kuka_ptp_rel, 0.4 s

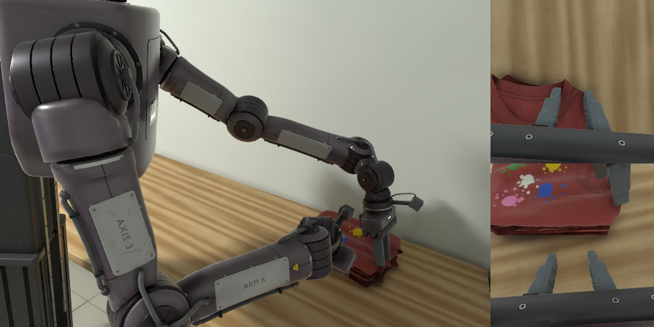R joints 15 12 -28 88 -36 -43 26, 567 15 71, 50 49 -71, 70 -72 0, 40. L joints 60 -2 -26 25 -51 -50 -158, 698 37 80, 24 -24 -94, -72 -70 0, 29. Torso joints 775. Base. Camera 211 -650 581, 15 92 -37, 99 -11 12

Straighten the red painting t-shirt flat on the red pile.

L: PTP_REL {A1 0.14, A2 -0.82, A3 -0.39, A4 -2.81, A5 2.43, A6 1.74, A7 -2.28}
